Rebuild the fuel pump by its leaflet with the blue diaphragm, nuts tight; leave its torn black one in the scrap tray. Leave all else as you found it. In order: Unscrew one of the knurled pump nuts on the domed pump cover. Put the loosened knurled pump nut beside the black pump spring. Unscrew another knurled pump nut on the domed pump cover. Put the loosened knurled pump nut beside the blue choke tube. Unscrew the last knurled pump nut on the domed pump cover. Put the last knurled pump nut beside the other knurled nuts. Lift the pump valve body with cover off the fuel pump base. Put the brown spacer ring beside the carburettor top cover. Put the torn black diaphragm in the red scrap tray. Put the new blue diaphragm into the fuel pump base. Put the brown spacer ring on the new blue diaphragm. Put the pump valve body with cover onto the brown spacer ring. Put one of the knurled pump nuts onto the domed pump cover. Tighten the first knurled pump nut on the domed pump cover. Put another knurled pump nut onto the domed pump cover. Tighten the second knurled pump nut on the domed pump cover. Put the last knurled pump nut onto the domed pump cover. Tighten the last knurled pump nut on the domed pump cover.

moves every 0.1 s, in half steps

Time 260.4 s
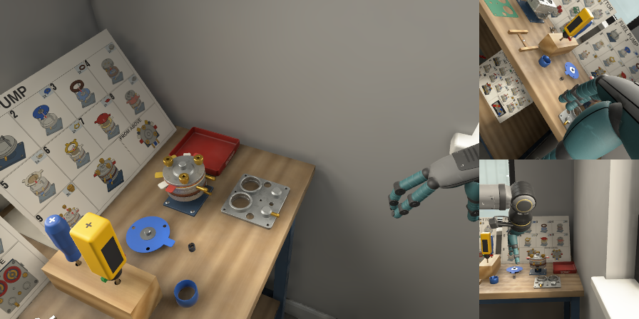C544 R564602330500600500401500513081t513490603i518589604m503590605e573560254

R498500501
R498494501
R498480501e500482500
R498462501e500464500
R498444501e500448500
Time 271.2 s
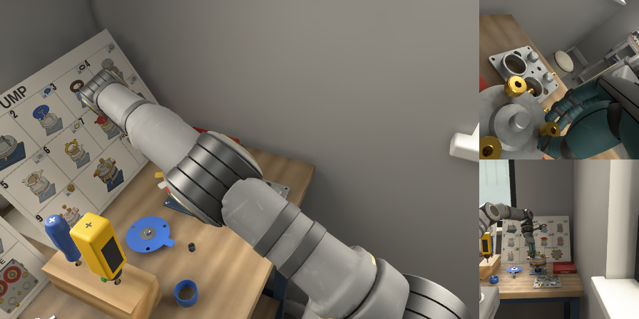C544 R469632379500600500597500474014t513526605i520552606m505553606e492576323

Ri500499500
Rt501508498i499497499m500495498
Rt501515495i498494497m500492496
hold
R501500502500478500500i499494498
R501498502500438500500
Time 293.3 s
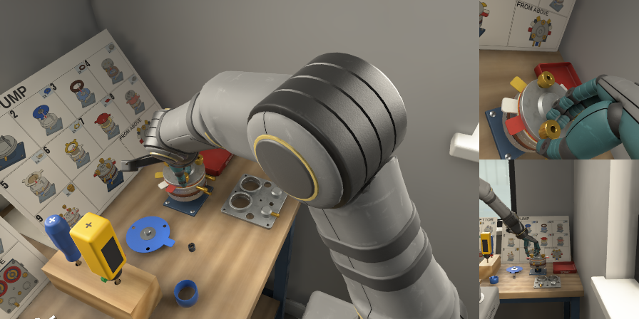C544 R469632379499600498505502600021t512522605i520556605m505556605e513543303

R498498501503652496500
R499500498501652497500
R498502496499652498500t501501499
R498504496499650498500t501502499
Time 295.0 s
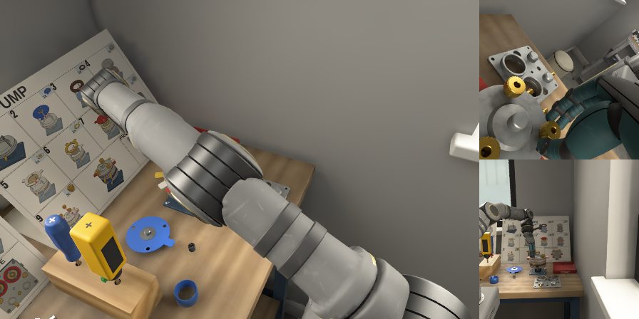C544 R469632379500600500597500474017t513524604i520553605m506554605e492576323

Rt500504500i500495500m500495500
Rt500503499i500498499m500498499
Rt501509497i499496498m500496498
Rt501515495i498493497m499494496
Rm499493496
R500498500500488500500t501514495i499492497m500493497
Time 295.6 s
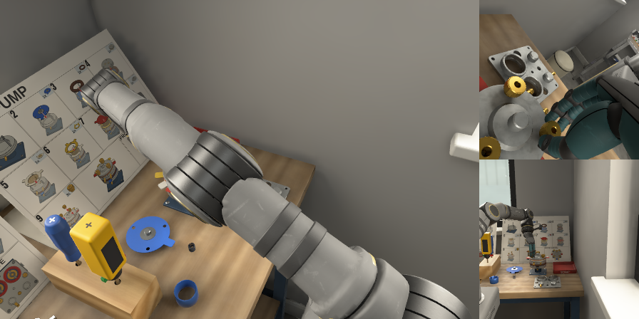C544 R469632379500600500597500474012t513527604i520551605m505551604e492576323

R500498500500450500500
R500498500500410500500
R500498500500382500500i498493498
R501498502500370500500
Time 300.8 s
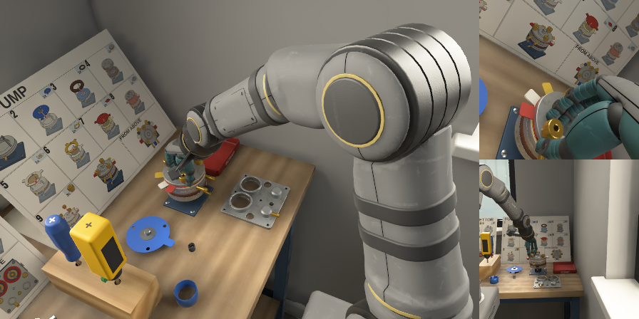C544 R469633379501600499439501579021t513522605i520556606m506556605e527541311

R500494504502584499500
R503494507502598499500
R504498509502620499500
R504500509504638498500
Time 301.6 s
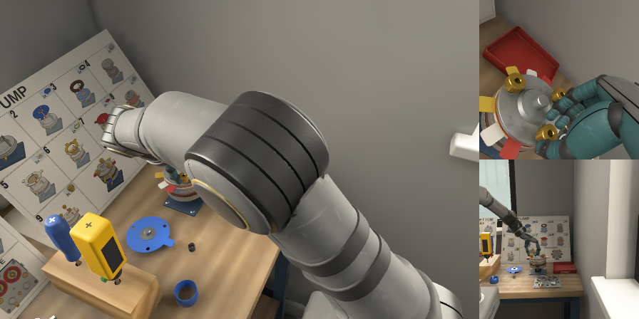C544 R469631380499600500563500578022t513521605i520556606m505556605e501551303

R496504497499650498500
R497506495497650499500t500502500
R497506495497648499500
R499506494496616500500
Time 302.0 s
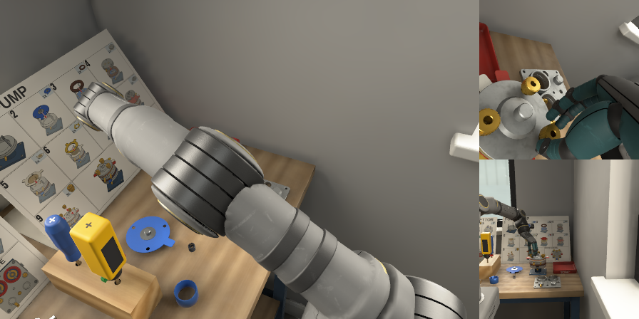C544 R469631380500600502600500505021t513523605i520556606m505556605e491569315

R500504496496570500500
Rt500499500
hold
hold
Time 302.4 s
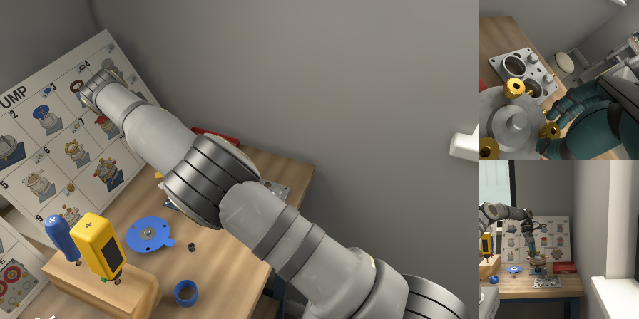C544 R469631379500600501597500475021t513522605i520556606m505556605e491576322

hold
hold
Rt500502500i500498500m500499500
Rt500506500i500494500m500495500
Ri500494500
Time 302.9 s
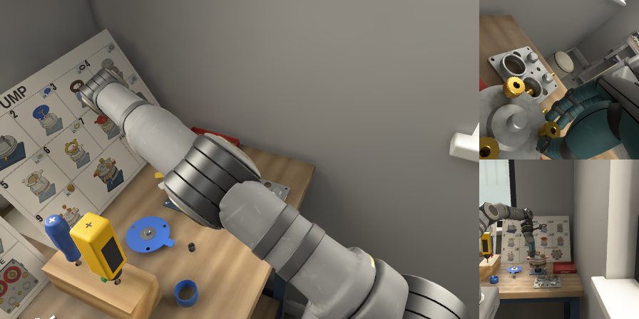C544 R469632379500600500597500475016t513525605i520553606m505554605e491576323

Rt500506500i500493500m500495500
Rt500502499i500497499m500499500
Rt501509497i499495498m500497498
Rt501515495i498493497m500494497
Rt502519494i498492497m499493497
Rt501517494i498492497
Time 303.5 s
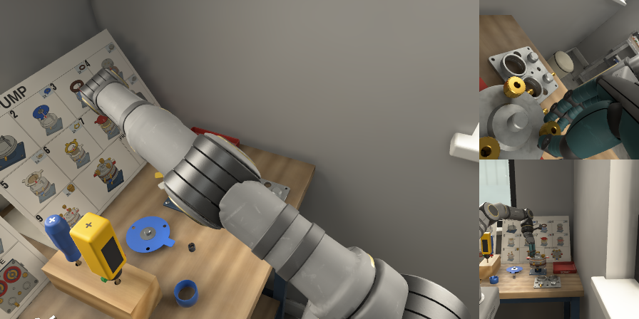C544 R469632379500600500597500475011t513527605i520550605m505551605e491576323

R500500500500472500500t501517494
R500500500500430500500
R500498500500394500500i498492497e509412422
R502498499500374500500
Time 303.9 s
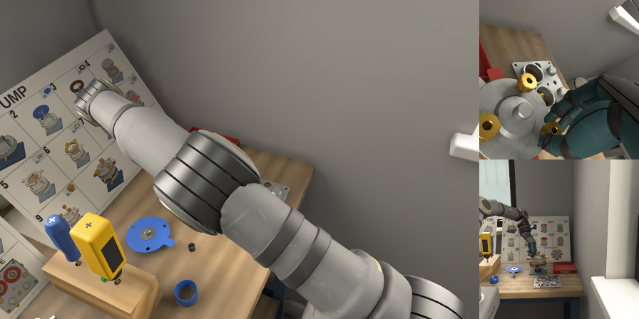C544 R469632379500600500599500511011t513527604i520550605m504551605e491570316

R502498499500366500500
R502498499500364500500
R502498499500364500500
R503498501500364500500
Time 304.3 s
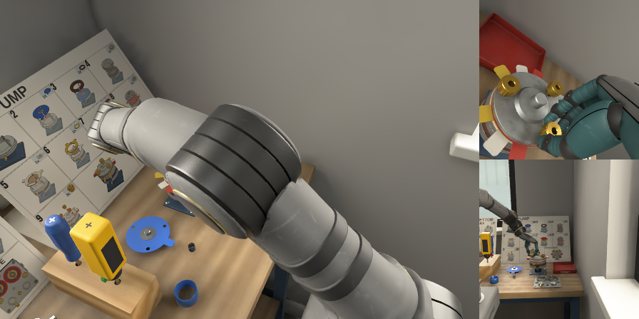C544 R469632379500600500565500576011t513527605i520550605m504551605e498554304

R503498501500364500500
R503498501500364500500
R503500501500370500500
R503500501498378501500t499517494
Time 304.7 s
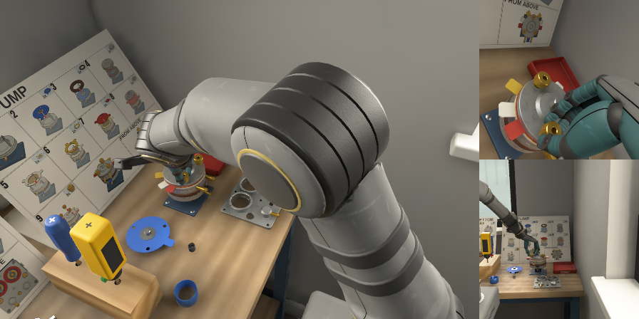C544 R469632379500600499496501600011t514527604i520550605m504551605e512543302

R503500501498386501500
R503500501501398502500
R502500504501410502500
R502500504501416502500e572502559
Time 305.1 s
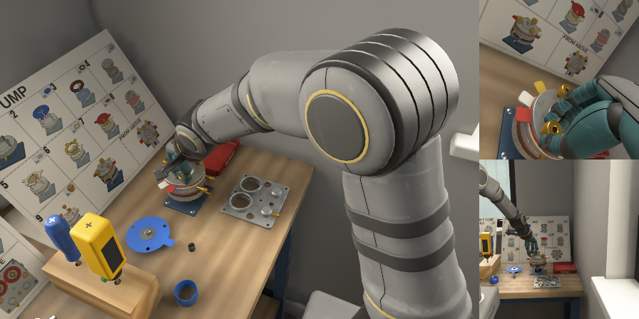C544 R469632379501600500443501582011t513528604i520551605m504552605e524540308

R502500504499414503500
R500498504499410503500
R500498504500402504500e575534584
R498496505498390505500
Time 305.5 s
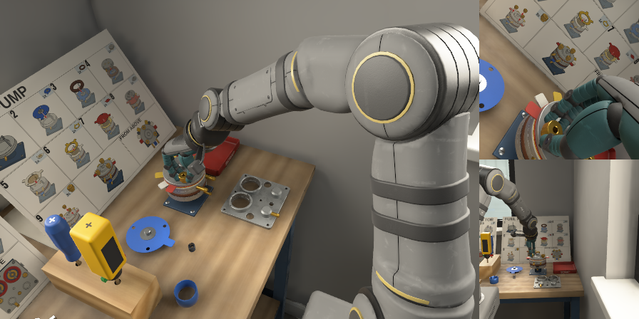C544 R469632379502600500410502544011t512528604i520550605m504552605e536543319

R498496505498378505500
R498496505498370505500
R497498504498366505500
R499498503499364503500
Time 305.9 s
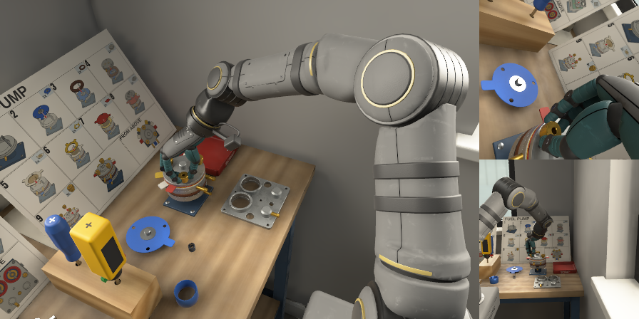C544 R469632379500600501403501474011t512527604i520550605m504551605e543553334

R499500503498364501500
R499500503498364501500
R499500503498366501500
R499500503498366501500
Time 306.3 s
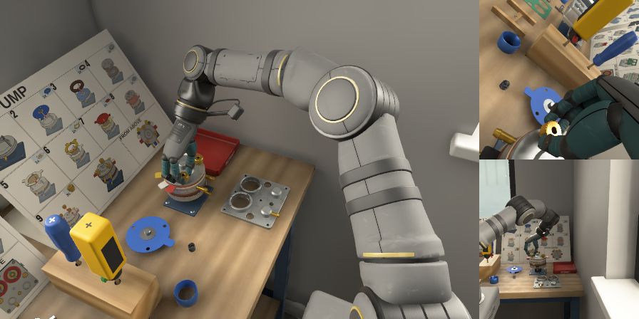C544 R469632379500600501448500415011t513527604i520550605m504551605e534569346

R498500501500378500500
R498500501499416498500
R497500499499456498500
hold
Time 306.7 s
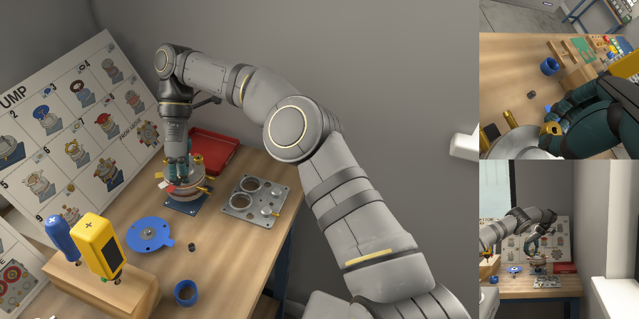C544 R469632379500600500490500400011t513527604i520550605m504551605e520580347

hold
hold
R497500499500504500500t499514495
R497500499498512501500t499507498i499496499m500497499
R497500499498536501500t500499500i500501500m500501500
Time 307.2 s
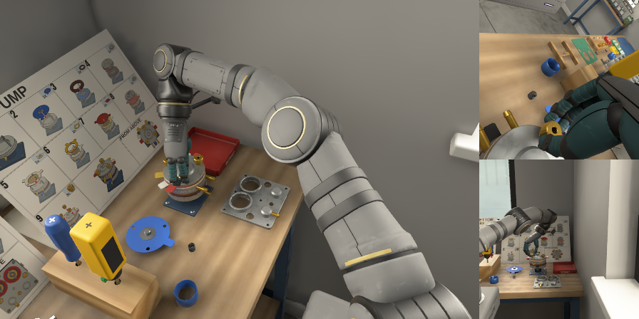C544 R469632379500600500490500401012t513527604i520550605m504551605e520580347

R498500501500566500500
R498498501500600500500t500499500i500502500m500502500
R500498500500626500500t500499500i500502500m500503500
R500496500498642501500t500497500i500503500m500503500
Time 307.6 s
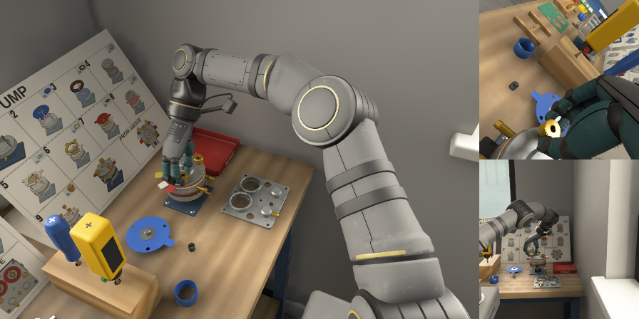C544 R468632379500600501447501415016t512524605i520553606m504553605e531571346

R502496499498648501500
R503498501498650501500
R503500501498650501500
R503500501498652501500
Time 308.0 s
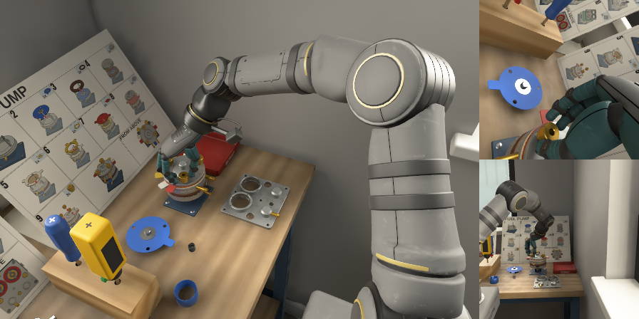C544 R468632379501600500402501481021t512522605i520555606m504555605e542554335

R503502501500648500500
R504500503502630499500
R504498503502610499500t500501500i500501500
R502496504503594501500m501501500
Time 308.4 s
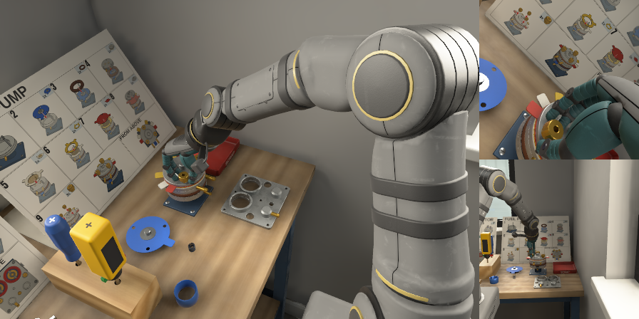C544 R469633379501600499415502553021t512522605i520556606m504555605e535543319

R499494503503586501500e432482428
R496494502503582501500
R496494502503582501500e435498442
R500494504503584501500
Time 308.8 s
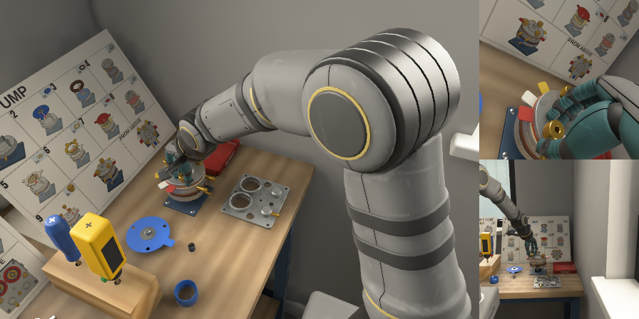C544 R468632378500600499448501585021t512523605i520556606m506556605e524540308

R503496507502600499500
R503498507502620499500m499501501
R503500507503638496500
R498496505504646498500
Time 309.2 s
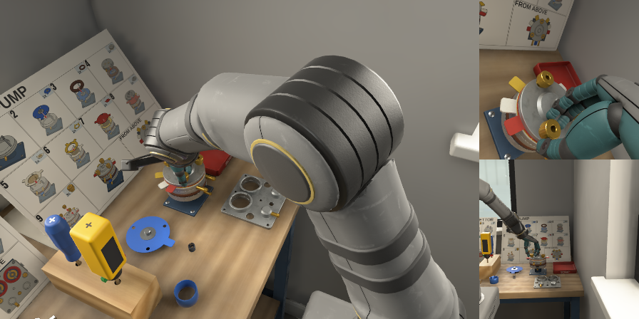C544 R469632379499600498506502600021t512523605i520556606m505556605e512543302

R498496501503650496500
R497500499502650499500
R496502497501650497500t501501500
R496504497499650498500
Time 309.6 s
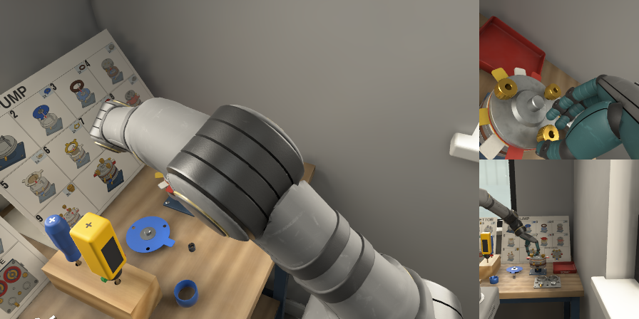C544 R469631380499600501578500563023t512521605i520556606m505556606e497555305

R498506496497650499500
R497506495496650502500
R499506494496616500500
R500504496496570500500
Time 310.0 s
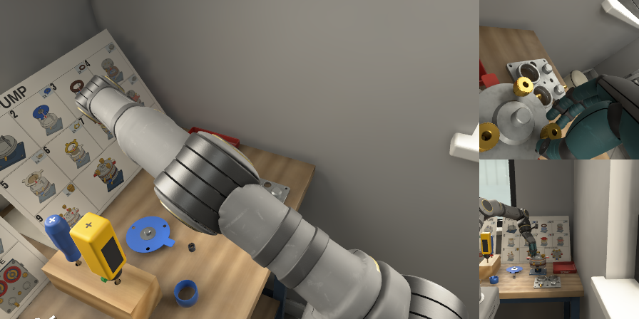C544 R469631380500600502599500487022t513522605i520556606m505556606e490573319

R500502496496530500500
hold
hold
R500502500
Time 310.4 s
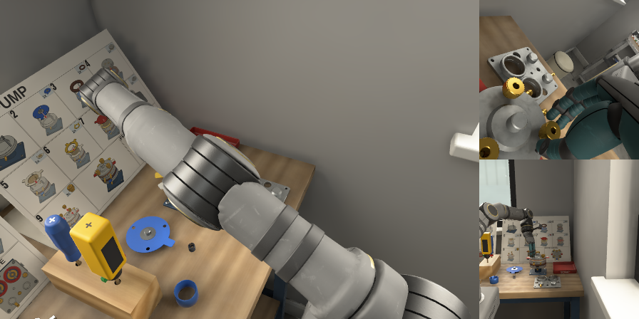C544 R469631379500600501597500474022t513522605i520556606m505556606e491576322

Rt500505500i500495500m500495500
Rt500506500i500494500m500494500
Rt500506500i500493500m500494500
Rt500501499i500493499
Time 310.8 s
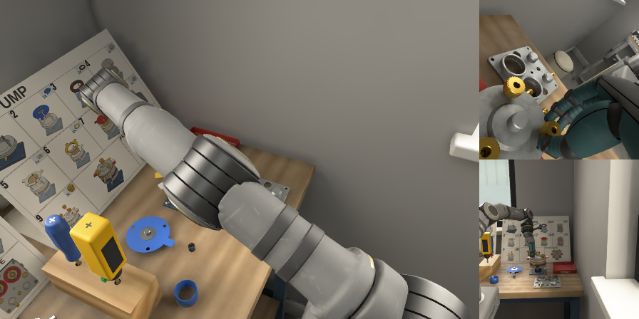C544 R469632379500600500597500474014t513525605i521552606m505552606e491576322

Rt500506498i499497499m500497498
Rt501512496i498495498m500494497
Rt501516495i498494497m500493496
Rt501514496i499494498m500494498
R500498500500492500500
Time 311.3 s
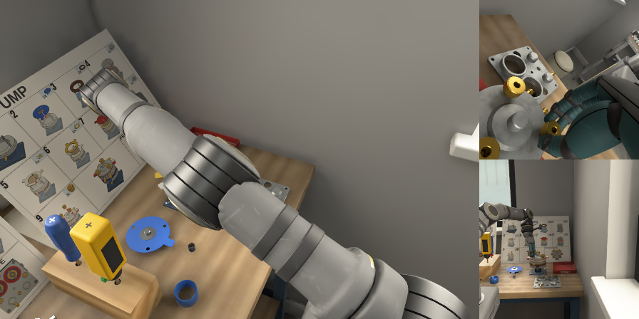C544 R469632379500600500597500474012t513527604i520551605m506551606e491576322

R500498500500464500500
R500498500500436500500m499494497
R500498500500414500500
R500498500500406500500m500493497
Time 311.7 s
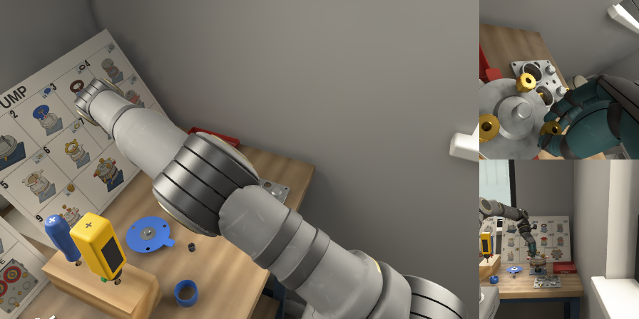C544 R469632379500600500600500508011t513527604i521551606m505551605e490570316

R503498501500404500500t501514495i498493497
R503498501500402500500t501516495i498492497m500492497
R501498502500402500500t500513496i499494498m500494497e544426453
R500498500500402500500t500513496
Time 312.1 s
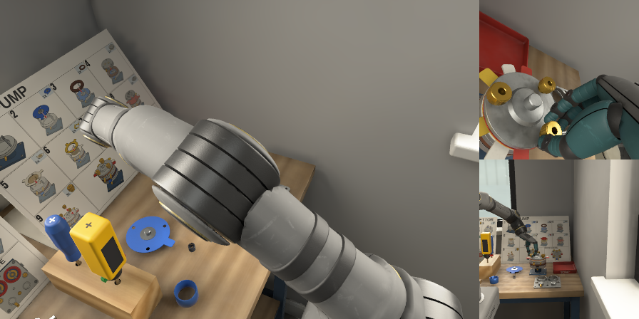C544 R469632379500600500581500559011t513526605i520550605m505551605e494558306

R500498500500404500500t500514495
R500498500500404500500t501516495i498494498m500493498
R500498500500404500500t501518494i498493498m499493497
R501498502500404500500
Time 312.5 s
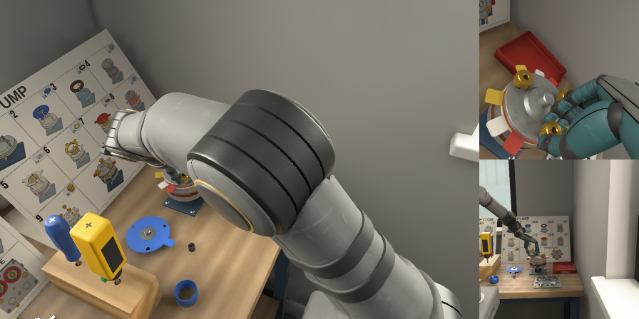C544 R469632379500600500539500592011t513527605i520550605m505551605e503549301

R501498502500404500500
R501498502500404500500
R503500501498404501500
R503500501498404501500
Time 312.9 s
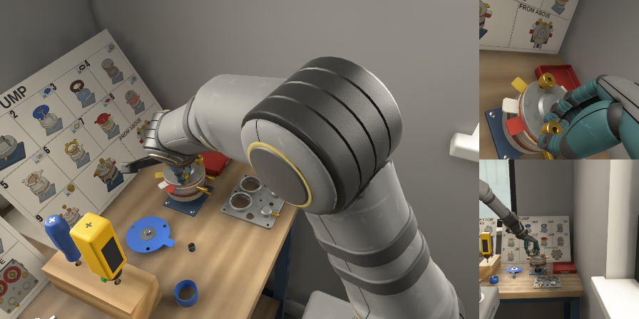C544 R469632379501600499486501599011t514527604i520550606m504551605e514543302

R501500502499408503500
R502500504499412503500
R502500504499418503500t499516495i498491497m501492497e571498557
R502500504499420503500
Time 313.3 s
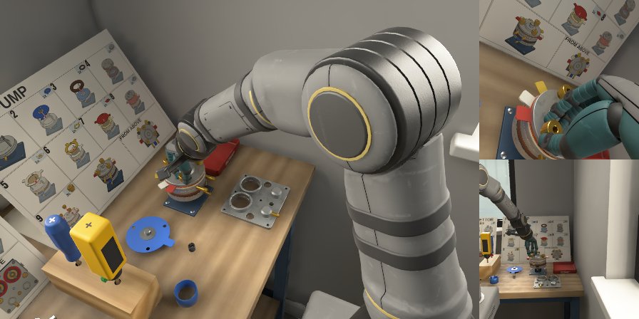C544 R469632379501600500440501580011t513528605i520551606m505551605e525540309

R500500504499418503500e569514565
R499498503499412503500
R497498504497406504500
R497496504498404505500
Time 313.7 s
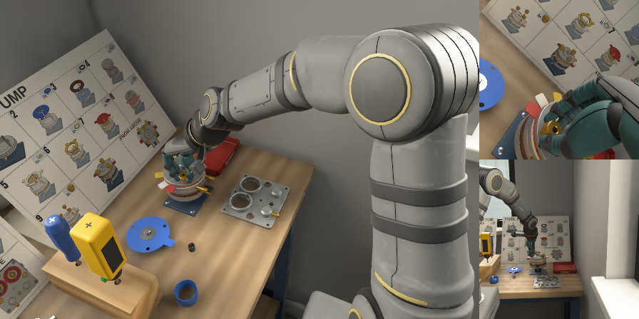C544 R469632379502600501410502543011t512527605i520550606m506552606e535543319

R499496503498404505500
R499498503497404504500
R499498503497402504500
R499498503496402502500t503517494i499492497m499491496
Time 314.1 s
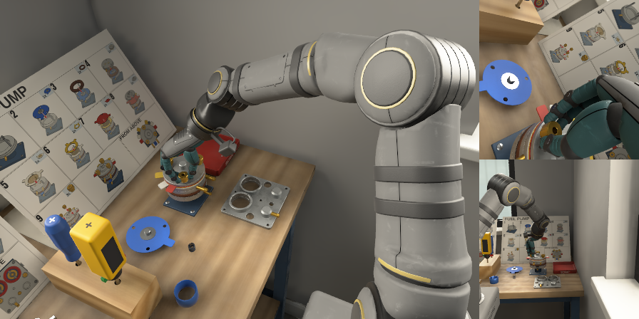C544 R469632379501600501401501490011t511527605i520550606m506552606e542550331

R499498503496404502500
R499500503496404502500
R499500503498404501500
R499500503498404501500
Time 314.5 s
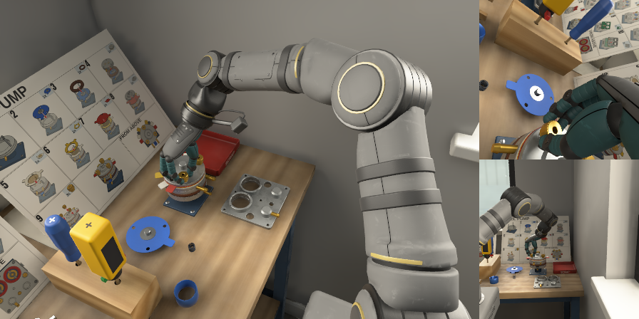C544 R469632379500600501420501440011t512527605i521550605m505551606e539561341

R498500501498404501500
R498500501497404499500
R498500501497402499500
R498500501499402498500
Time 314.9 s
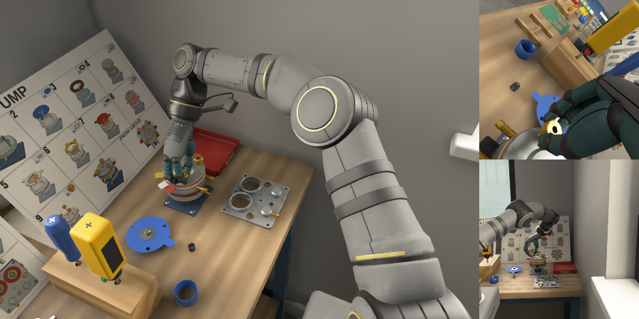C544 R469632379500600501463500407011t513528605i521550605m505551606e529573346

R499500498497420499500
R499496498497450499500
R499492498
R500488500499498498500
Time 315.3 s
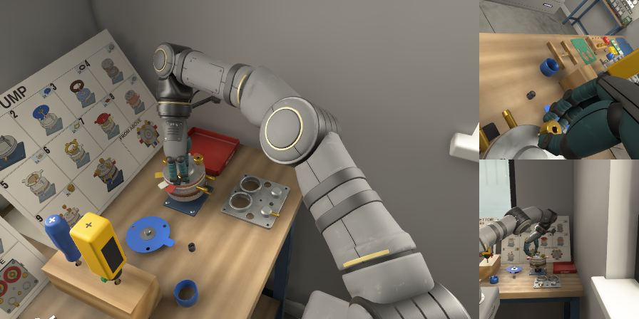C544 R469631379500600500491500400011t513528605i521550605m505551606e519580347

R499482498500512500500
R500478500500526500500t501514495i497493497m500493497
R502480499500530500500t501511496i498494498m500494497
R502486499
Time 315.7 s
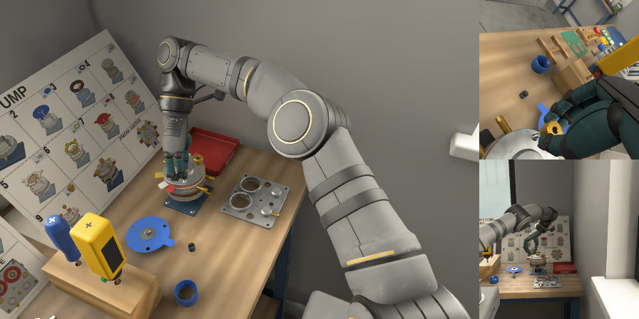C544 R469628379500600500479500402011t513527605i521550605m505551605e521577346

Rt501512496
Ri498494498m500494498
hold
hold
